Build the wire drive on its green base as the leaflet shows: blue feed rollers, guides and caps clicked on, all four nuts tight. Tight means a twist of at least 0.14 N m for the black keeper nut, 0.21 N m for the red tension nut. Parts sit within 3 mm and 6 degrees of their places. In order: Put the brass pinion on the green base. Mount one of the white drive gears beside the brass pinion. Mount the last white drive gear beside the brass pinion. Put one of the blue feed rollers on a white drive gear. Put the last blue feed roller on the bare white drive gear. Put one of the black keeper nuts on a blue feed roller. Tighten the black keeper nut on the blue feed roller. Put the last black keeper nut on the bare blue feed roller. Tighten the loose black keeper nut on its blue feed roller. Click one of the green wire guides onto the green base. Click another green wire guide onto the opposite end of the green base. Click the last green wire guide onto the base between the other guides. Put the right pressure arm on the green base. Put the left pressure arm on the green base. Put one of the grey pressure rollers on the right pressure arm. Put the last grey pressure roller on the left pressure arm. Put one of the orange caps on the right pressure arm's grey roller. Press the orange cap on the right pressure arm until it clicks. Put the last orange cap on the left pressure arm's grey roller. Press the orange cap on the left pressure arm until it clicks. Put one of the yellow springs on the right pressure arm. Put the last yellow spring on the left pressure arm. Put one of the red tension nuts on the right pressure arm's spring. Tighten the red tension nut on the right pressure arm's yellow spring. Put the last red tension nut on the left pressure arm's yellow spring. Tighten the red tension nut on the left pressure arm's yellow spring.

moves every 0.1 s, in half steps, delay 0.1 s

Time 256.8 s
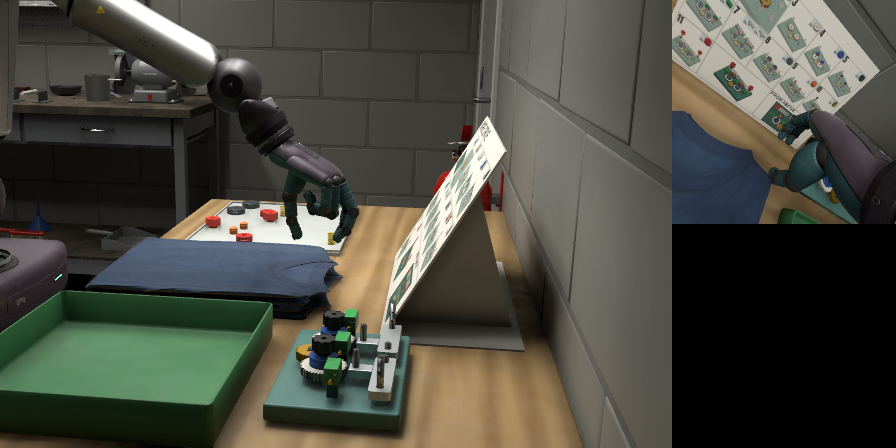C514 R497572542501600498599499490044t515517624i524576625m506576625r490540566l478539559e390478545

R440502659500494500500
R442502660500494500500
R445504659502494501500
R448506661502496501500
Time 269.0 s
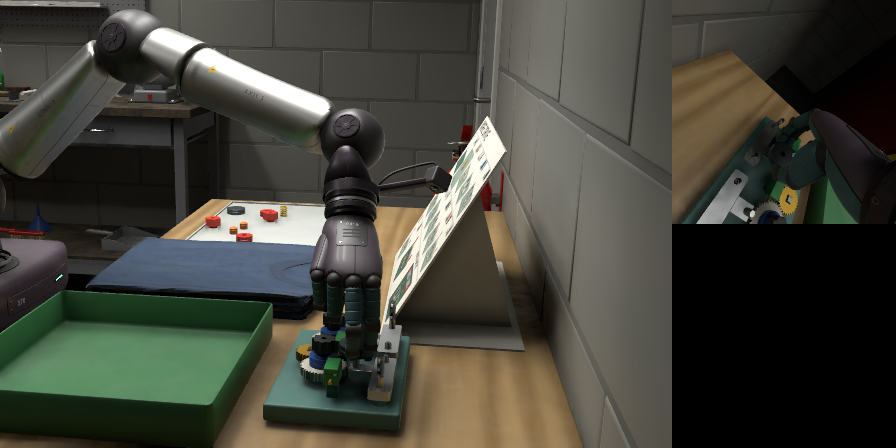C514 R511585465498600500497500400032t514523624i524569625m506571625r490543556l478542551e435508535

R498504499
R497510501
R497518501
R497520501
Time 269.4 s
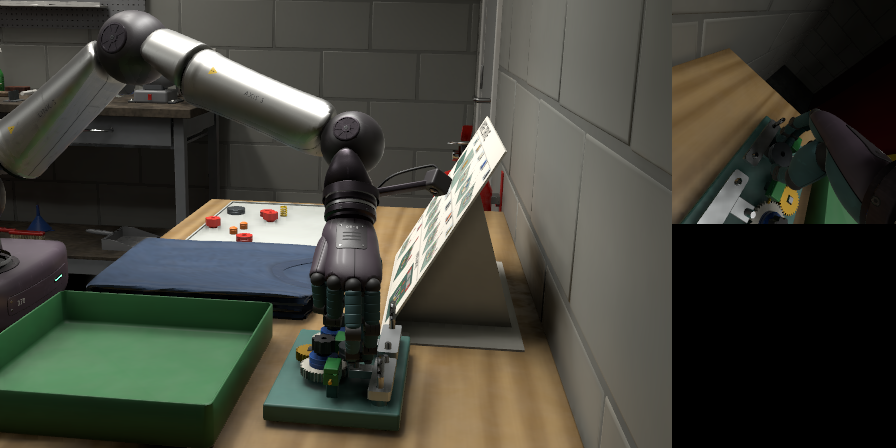C514 R510586465498600500497500400032t514523624i524569625m506571625r490543556l478542551e435508535

R498518499
R498512499
hold
hold
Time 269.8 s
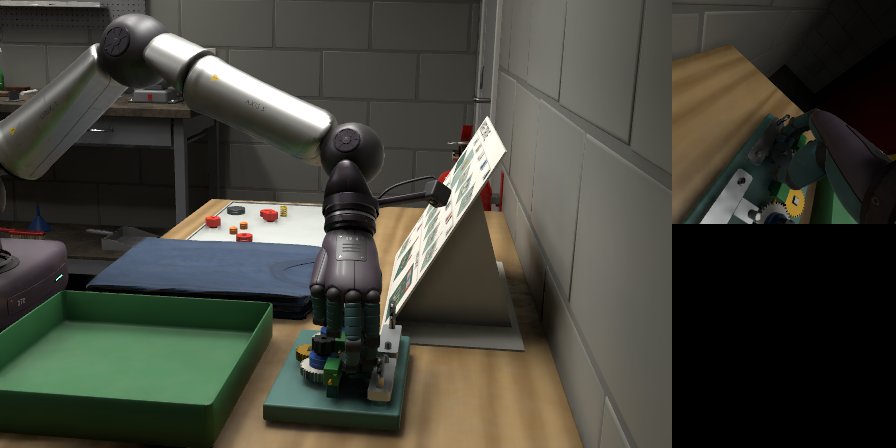C514 R511589465498600500497500400032t514523624i524569625m506571625r490543556l478542551e436509535

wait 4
R498500499
hold
hold
Rt501507499i499497499m500496499
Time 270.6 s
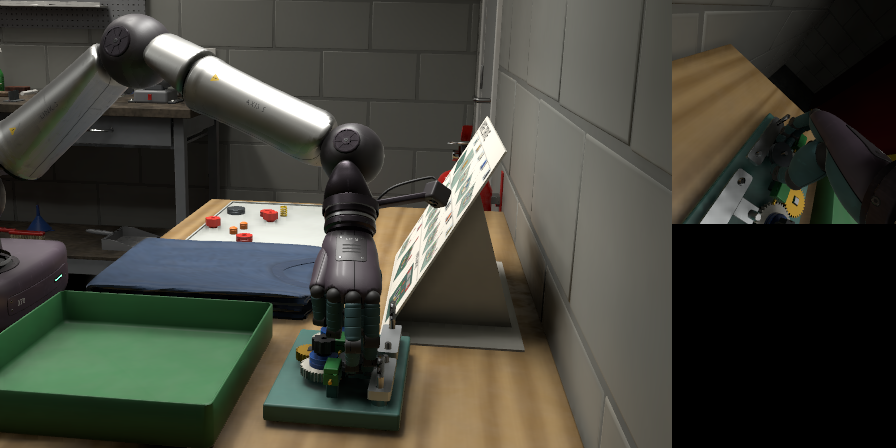C514 R510589465499600500497500400032t514523624i524569625m506571625r490543556l478542551e436509535

R497498501t500501500i500501500m500500501
R497492501t500498500i500502500m500502500
R497482501t500496500i500504500m500504500
R495466506500498500500t500493500i500508500m500507499r500499502l500499501
